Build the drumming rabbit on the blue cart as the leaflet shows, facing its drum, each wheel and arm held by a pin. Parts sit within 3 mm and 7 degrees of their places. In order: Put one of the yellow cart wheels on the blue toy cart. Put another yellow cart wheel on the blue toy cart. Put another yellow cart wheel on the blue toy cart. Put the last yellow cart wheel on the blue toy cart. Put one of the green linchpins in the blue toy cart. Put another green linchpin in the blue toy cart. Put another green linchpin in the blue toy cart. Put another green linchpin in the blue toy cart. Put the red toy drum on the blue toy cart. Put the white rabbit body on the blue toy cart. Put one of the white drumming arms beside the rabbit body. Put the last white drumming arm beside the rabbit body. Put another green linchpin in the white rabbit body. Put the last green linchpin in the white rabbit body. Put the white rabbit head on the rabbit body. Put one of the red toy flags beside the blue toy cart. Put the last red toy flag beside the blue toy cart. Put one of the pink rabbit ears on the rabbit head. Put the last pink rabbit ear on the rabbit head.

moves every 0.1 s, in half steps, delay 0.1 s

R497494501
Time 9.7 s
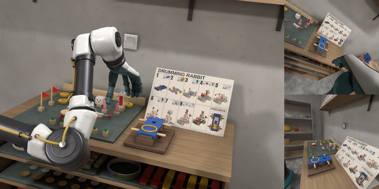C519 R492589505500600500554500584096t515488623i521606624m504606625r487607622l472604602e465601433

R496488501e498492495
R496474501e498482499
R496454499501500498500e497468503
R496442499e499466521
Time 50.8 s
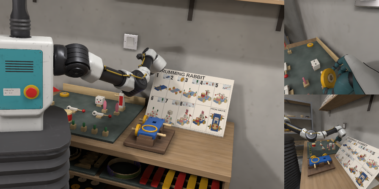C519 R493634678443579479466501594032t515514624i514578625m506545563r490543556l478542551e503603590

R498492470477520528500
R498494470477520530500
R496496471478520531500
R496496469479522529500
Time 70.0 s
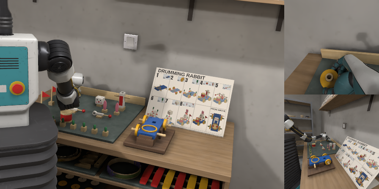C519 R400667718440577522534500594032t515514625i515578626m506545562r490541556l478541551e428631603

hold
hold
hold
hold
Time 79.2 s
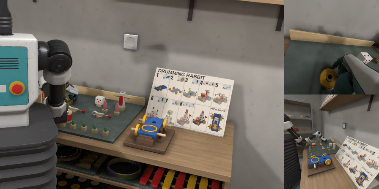C519 R412666689482595524576498566044t515506624i515587626m506543574r490541566l478539559e419643585

hold
Rt500511500i500491500
Rt499505500i500497500
Rt500513500i501491500m500500498r500500498l501500499
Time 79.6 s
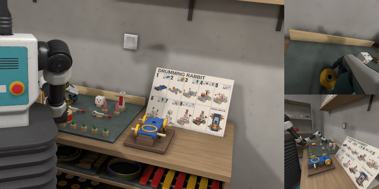C519 R412666689482596524576498566039t516508624i515582626m506543574r490541566l478539559e419643585

Rt501520498i502484498m500500497r500500497l501500497
Rt501523497i502481497m500500497
Rt501523496i502481496m500500497r500500497
Rt500523496m500500497r500500497l501501498
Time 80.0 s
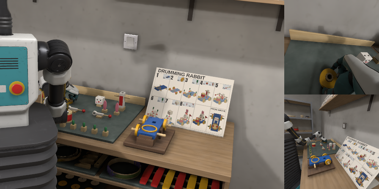C519 R412666689482596524576498566032t516513624i516578625m506544571r490540563l479539557e419643585

Rm500500497l501501498
Rt501523496m500500497r500500497l500501498
Ri501481497m500500497l500500498
hold
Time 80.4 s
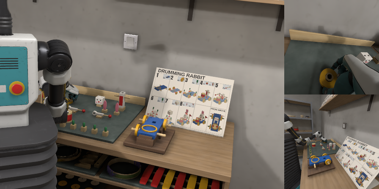C519 R412666689482595524576498565032t516514624i516578625m506544568r490540560l479540554e419643585

Rm500500497r500501497l500501498
hold
R500484500
R501464503t501522496m500501498r499501499l500501499
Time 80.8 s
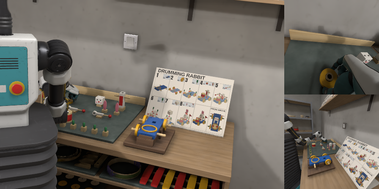C519 R412666689482596524576498565032t516514624i515579625m506544564r490541557l479541552e419643585

R511452506498504506500
R528458506494508517500
R542466500490512528500
R551470493486514533500
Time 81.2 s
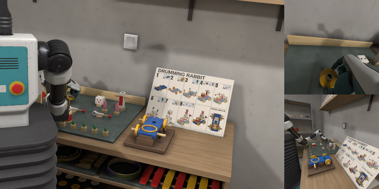C519 R415659690476595522578505563032t516515624i515579625m506545563r490542556l478542551e425641590

R550468486485514535500
R547468483483514534500
R545466480483516534500
R546466478482516534500
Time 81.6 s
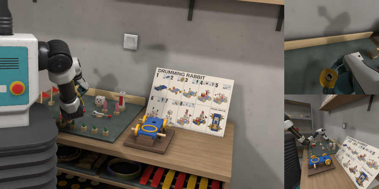C519 R424654688456588516579530553032t516515624i515579625m506545563r490542556l478542551e442637594

R543468475482516534500t501520497r500501499
R541468474482516534500
R538468471480518531500
R537466469478518531500
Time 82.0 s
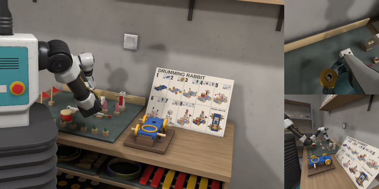C519 R432648683439578512575553539032t516515624i515579625m506545563r490543556l478542551e462629594

R532468465477518530500
R530468464474516531500
R526468463475516529500
R524468462473518529500
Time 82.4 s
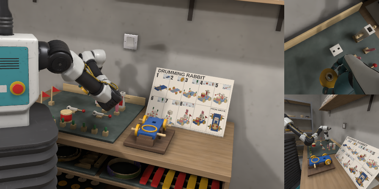C519 R438642676426566508566572520032t516515624i515579625m506545563r490543556l478542551e482615592

R520468461471518528500
R519466460472516526500
R515468459470516525500
R513468458469516523500
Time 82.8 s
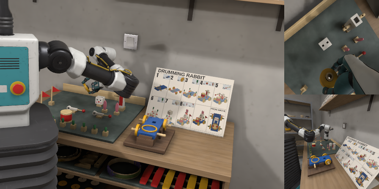C519 R441636669416554506554584498032t516515624i515579625m506545563r490543556l478542551e497595588

R508474458467516522500
R504478459467516520500
R500488460466514518500
R496496458465514515500
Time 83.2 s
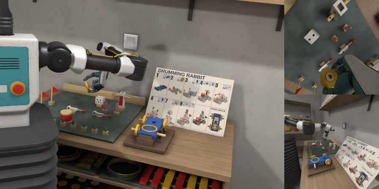C519 R442631660410542505540588473032t516515624i515579625m506545563r490543556l478542551e502578587

R492506457463512514500
R490510456463512514500
R489512458463512514500t501519497i502481497
R490510456463512514500
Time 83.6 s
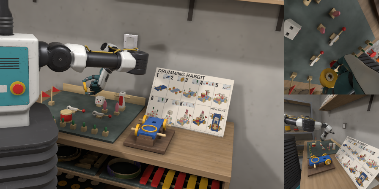C519 R441633652406534504528581449032t516515624i515579625m506545563r490543556l478542551e502578586

R488512455463512514500
R488510455464512513500
R489510460466510511500
R492506468473508510500
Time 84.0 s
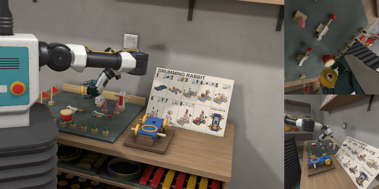C519 R439635644404527505515568428032t516514624i516579626m506545563r490543556l478542551e502579586

R493504478483506507500
R496500488
R498498495497500501500
hold
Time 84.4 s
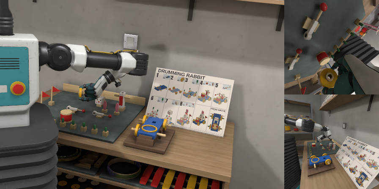C519 R438636641403523505510561421032t516514624i516579626m506545563r490543556l478542551e502579586

hold
hold
B499498498
B496495495
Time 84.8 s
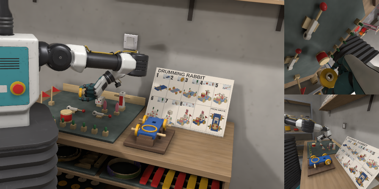C519 R438636641403523505510560421032t516514624i516579626m506545563r490543556l478542551e503580585

B492491491
B489487486
B486482482
B483479478
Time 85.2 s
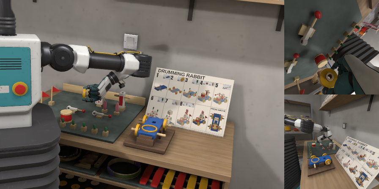C519 R447636638403523508508560420032t516514624i516579626m506545563r490543556l478542551e511580579

B481476475
B478473472
B476471470
B474469467
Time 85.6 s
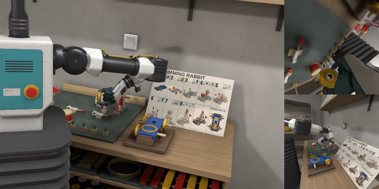C519 R468636630404523515502560420032t516514624i516579626m506545563r490543556l478542551e529580565

B473468465
B472467464
B472466464
B472466464
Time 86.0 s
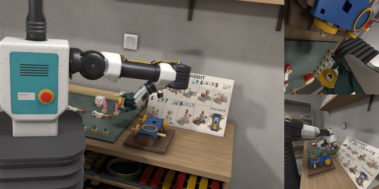C519 R496636616406523525493560420032t516514624i516579626m506545563r490543556l478542551e550580546

B472466465
B472467466
B473468467
B475471468
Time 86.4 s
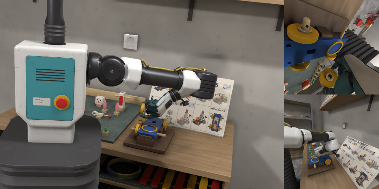C519 R522636599409523535485560421032t516514624i516579626m506545563r490543556l478542551e569580524

B478473471
B480475473
B482478477
B485482481
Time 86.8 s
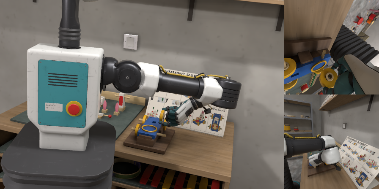C519 R542636584412523542479560423032t516514624i516579626m506545563r490543556l478542551e581580506

B488485485
Rt501520497 B492489489
B495494493
hold
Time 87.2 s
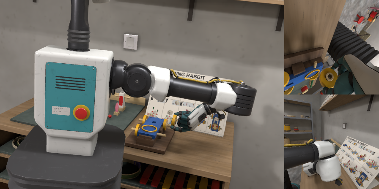C519 R552636576414523546476560424032t516515624i516579626m506545563r490543556l478542551e587579498

hold
hold
hold
hold
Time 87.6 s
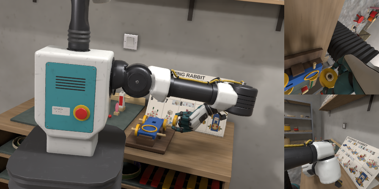C519 R551636576414523546476560424032t516515624i516579626m506545563r490543556l478542551e586580498

hold
hold
hold
hold
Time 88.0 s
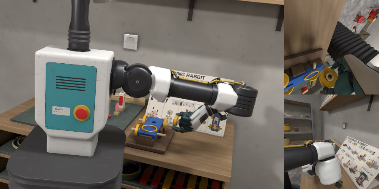C519 R552636576414523546476560424032t516515624i516579626m506545563r490543556l478542551e586580498

hold
hold
R497524501
R496552505
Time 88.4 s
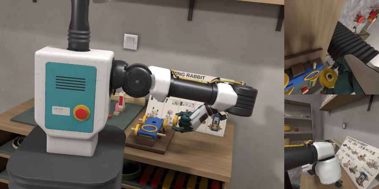C519 R552637576414523546476560424032t516515624i516579626m506545563r490543556l478542551e586582498

R493578508
R490586511498498499500
R479572512
R470546513
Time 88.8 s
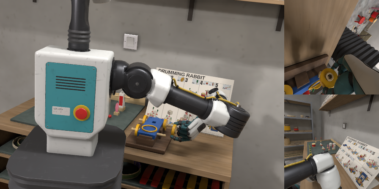C519 R551652577414523545476560423032t516515624i516579626m506545563r490543556l478542551e579606499

R476520508
hold
hold
hold
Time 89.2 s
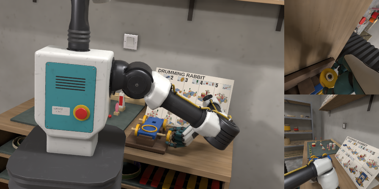C519 R547656579414523545476560423032t516515624i516579626m506545563r490543556l478542551e577610500

R493496502
R483496505500498500500
R474496508
R471496509499498502500
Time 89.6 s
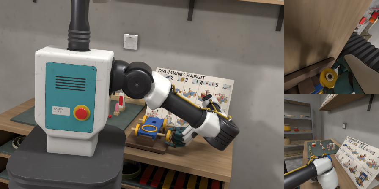C519 R546656579413523544477560423032t516515624i516579626m506545563r490543556l478542551e576611500

R467496509
R461496509
R462496510
R469496508
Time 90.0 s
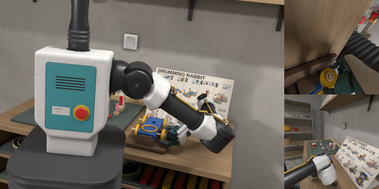C519 R539656581413523544477559423032t516515624i516579626m506545563r490543556l478542551e573615501

R482496504
hold
hold
hold
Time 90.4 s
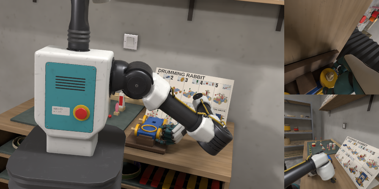C519 R536656582413523544477559423032t516515624i516579626m506545563r490543556l478542551e573616502

Rt502519497
Rt501509499i500491499
R498498499t500499500i500501500
Rt499498500i500502500
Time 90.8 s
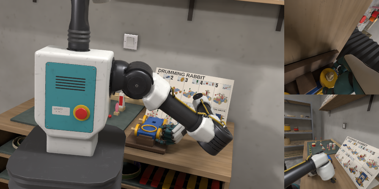C519 R536656582413523544477559423033t516514624i515580625m506545563r490543556l478542551e573616501

Rt499496500i500504500
Rt499495500i500505500m500499503r500499502l500499502
Rm500499507r500499503
Rt500498500i500501500m500498507r500498507l501498506
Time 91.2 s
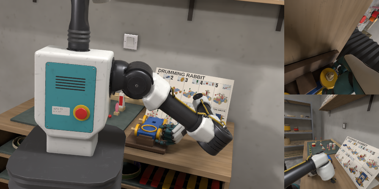C519 R536656582413523544477559423040t515509624i515585626m506544564r490542557l478541552e573616502

Rm500500506r500500505l500499503
Rt500501500m500500505r500499503
Rm500501504r500500502l501499503
Rr500500502
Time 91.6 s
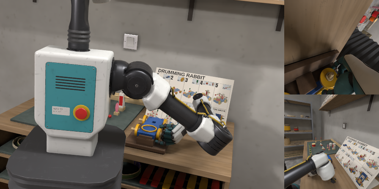C519 R536656582413523544477559423040t515509624i515585626m506543572r490541562l478540556e573616502

Rr500500502
Rr500500502l500500502
R503496497l500500501
R521494488
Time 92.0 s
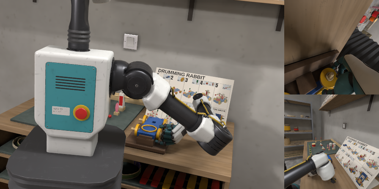C519 R536656582413523544477559423040t515509624i515585626m506544574r490541565l479539559e573616501

R539484480
R537454475
R521426478504498499500
R502418488513492498500
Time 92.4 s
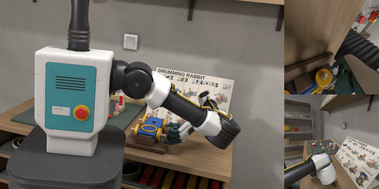C519 R543649578413523544477560423040t515509624i515585626m506544574r490541565l479539559e580603498

R490426499522484499500
R483448505528480499500
R483464507532476499500
R485474507535476498500
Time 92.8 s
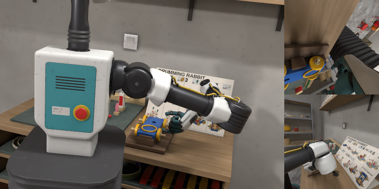C519 R540638578408517536487573433040t515509624i515585626m506544574r490541565l479539559e584593498

R483476507537476498500
R483476507537476498500
R481476506535476498500
R483476507535476498500
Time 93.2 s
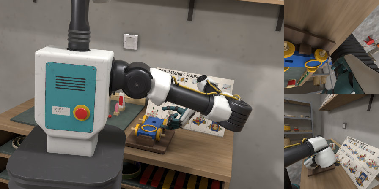C519 R537633579403511523498587451040t515509624i515585626m506544574r490541565l479539559e584593499

R483476505533476497500
R483476505535476498500
R484476503533476497500
R484474503535476498500
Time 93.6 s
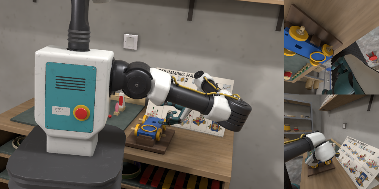C519 R534629580401509509506596473040t515509624i515585626m506544574r490541565l479539559e584592500

R484474503533476497500
R484474503533474497500
R484474503533474497500
R484474503533474497500
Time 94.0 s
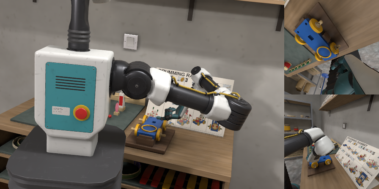C519 R532625580401510494510599496040t515509624i515585626m506544574r490541565l479539559e584592501

R484474503533474497500
R486474504533474497500
R486474504533476497500
R487472502533474497500
